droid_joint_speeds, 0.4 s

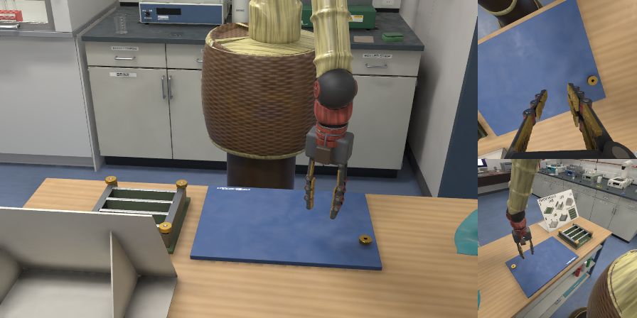R joints 64 35 37 77 -1 31 34, 291 -544 100, -1 1 -100, 99 -13 -1, 46. Torso joints 421. Base. Camera 407 -1542 749, -27 84 -48, 95 30 0

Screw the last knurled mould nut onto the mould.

[-0.26, 0.25, -0.11, -0.27, 0.01, 0.13, -0.45, 0.65, 0.000, 0.000, 0.000, 0.000]
